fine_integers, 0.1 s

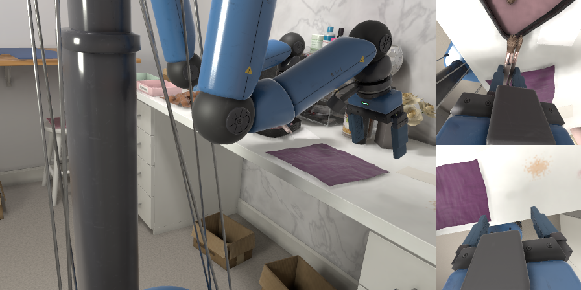R 398 -224 884, 38 0 -93, 0 -100 0, 94. L 464 155 823, 0 0 -100, 89 -45 0, 22. Base. Camera -302 -709 1126, 50 80 -32, 86 -51 6
39754,-22369,88364,-30822,17,-6048,9369,46438,15536,82251,-26721,-16518,16,2204,0,0,0

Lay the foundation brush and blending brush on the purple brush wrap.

39745,-22377,88366,-30817,15,-6050,9369,46248,12081,81977,-25919,-17804,51,1974,-1,-17,-2
